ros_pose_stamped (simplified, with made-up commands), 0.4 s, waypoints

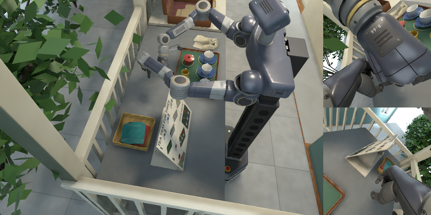R 514 -43 198, 3 -2 -100, -16 99 -3, 14, tips 15 27 125, 15 67 125, 6 44 74, -10 40 66, -22 39 59. L 614 -44 198, 1 10 -100, -15 98 10, 13, tips 15 -27 124, 15 -67 126, 6 -43 74, -10 -40 66, -21 -39 59. Base. Camera 324 928 1270, 12 -56 -82, -98 -21 0
right_pose: {position: {x: 0.5145, y: -0.0430, z: 0.1979}, orientation: {x: -0.082, y: 0.996, z: -0.012, w: 0.013}}
right_gripper: {position: 0.0140}
right_thumb: {thumb_x: 0.0151, thumb_y: 0.0266, thumb_z: 0.1245}
right_index: {index_x: 0.0151, index_y: 0.0672, index_z: 0.1254}
right_middle: {middle_x: 0.0062, middle_y: 0.0439, middle_z: 0.0742}
right_ring: {ring_x: -0.0097, ring_y: 0.0399, ring_z: 0.0659}
right_little: {little_x: -0.0217, little_y: 0.0392, little_z: 0.0591}
left_pose: {position: {x: 0.6137, y: -0.0440, z: 0.1977}, orientation: {x: -0.076, y: 0.996, z: 0.049, w: 0.007}}
left_gripper: {position: 0.0133}
left_thumb: {thumb_x: 0.0155, thumb_y: -0.0268, thumb_z: 0.1241}
left_index: {index_x: 0.0151, index_y: -0.0670, index_z: 0.1257}
left_middle: {middle_x: 0.0064, middle_y: -0.0432, middle_z: 0.0741}
left_ring: {ring_x: -0.0096, ring_y: -0.0400, ring_z: 0.0657}
left_little: {little_x: -0.0212, little_y: -0.0391, little_z: 0.0594}
base: {forward: 0.0000, left: 0.0000, turn_left: 0.000}

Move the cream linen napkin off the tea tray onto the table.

right_pose: {position: {x: 0.5145, y: -0.0439, z: 0.1979}, orientation: {x: -0.082, y: 0.996, z: -0.012, w: 0.013}}
right_gripper: {position: 0.0135}
right_thumb: {thumb_x: 0.0149, thumb_y: 0.0267, thumb_z: 0.1239}
right_index: {index_x: 0.0147, index_y: 0.0663, index_z: 0.1252}
right_middle: {middle_x: 0.0061, middle_y: 0.0440, middle_z: 0.0744}
right_ring: {ring_x: -0.0098, ring_y: 0.0407, ring_z: 0.0659}
right_little: {little_x: -0.0212, little_y: 0.0395, little_z: 0.0584}
left_pose: {position: {x: 0.6137, y: -0.0446, z: 0.1978}, orientation: {x: -0.077, y: 0.996, z: 0.050, w: 0.007}}
left_thumb: {thumb_x: 0.0155, thumb_y: -0.0271, thumb_z: 0.1242}
left_index: {index_x: 0.0154, index_y: -0.0667, index_z: 0.1251}
left_middle: {middle_x: 0.0063, middle_y: -0.0436, middle_z: 0.0736}
left_ring: {ring_x: -0.0097, ring_y: -0.0399, ring_z: 0.0657}
left_little: {little_x: -0.0206, little_y: -0.0392, little_z: 0.0595}
base: {forward: 0.0011, left: -0.0530, turn_left: 0.000}
